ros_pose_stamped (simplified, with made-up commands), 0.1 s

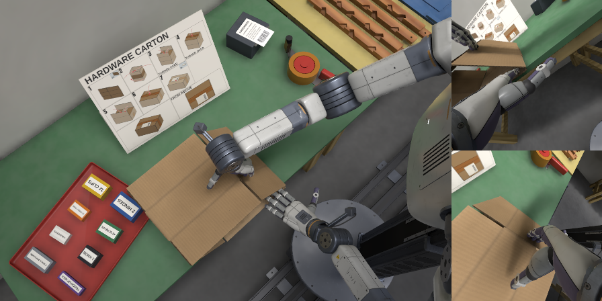R 520 36 955, 23 35 -91, -50 -76 -42, 96, tips 15 -12 123, 22 106 124, 4 106 125, -12 107 122, -28 104 102. L 295 46 771, 13 -9 -99, -84 53 -16, 76, tips 109 -59 60, 29 -144 97, 7 -156 99, -18 -146 96, -39 -125 84. Base. Camera 419 381 2030, 10 -36 -93, -96 -27 0
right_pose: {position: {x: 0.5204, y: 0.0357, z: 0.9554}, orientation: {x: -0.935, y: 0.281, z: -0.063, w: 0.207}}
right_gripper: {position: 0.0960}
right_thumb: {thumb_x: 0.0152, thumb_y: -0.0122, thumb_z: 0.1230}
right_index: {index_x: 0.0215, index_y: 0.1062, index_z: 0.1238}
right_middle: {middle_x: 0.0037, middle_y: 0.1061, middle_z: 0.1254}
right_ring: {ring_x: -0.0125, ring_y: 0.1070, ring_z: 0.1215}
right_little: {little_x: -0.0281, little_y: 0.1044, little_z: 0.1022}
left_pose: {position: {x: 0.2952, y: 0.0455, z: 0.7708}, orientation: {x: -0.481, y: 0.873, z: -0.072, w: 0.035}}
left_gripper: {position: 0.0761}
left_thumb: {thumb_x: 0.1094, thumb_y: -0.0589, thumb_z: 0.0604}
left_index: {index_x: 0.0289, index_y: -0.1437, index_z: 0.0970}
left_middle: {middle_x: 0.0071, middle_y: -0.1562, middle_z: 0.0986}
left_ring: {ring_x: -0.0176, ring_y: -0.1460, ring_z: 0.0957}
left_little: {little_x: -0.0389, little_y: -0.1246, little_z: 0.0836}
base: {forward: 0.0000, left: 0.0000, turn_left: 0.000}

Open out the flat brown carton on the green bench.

right_pose: {position: {x: 0.5213, y: 0.0352, z: 0.9546}, orientation: {x: -0.935, y: 0.281, z: -0.062, w: 0.207}}
right_thumb: {thumb_x: 0.0149, thumb_y: -0.0120, thumb_z: 0.1231}
right_index: {index_x: 0.0215, index_y: 0.1065, index_z: 0.1246}
right_middle: {middle_x: 0.0040, middle_y: 0.1053, middle_z: 0.1247}
right_ring: {ring_x: -0.0126, ring_y: 0.1067, ring_z: 0.1216}
left_pose: {position: {x: 0.2879, y: 0.0468, z: 0.7595}, orientation: {x: -0.475, y: 0.879, z: -0.040, w: 0.021}}
left_gripper: {position: 0.0605}
left_thumb: {thumb_x: 0.1094, thumb_y: -0.0587, thumb_z: 0.0607}
left_index: {index_x: 0.0219, index_y: -0.1407, index_z: 0.1000}
left_middle: {middle_x: 0.0081, middle_y: -0.1422, middle_z: 0.1126}
left_ring: {ring_x: -0.0167, ring_y: -0.1400, ring_z: 0.1037}
left_little: {little_x: -0.0391, little_y: -0.1250, little_z: 0.0829}
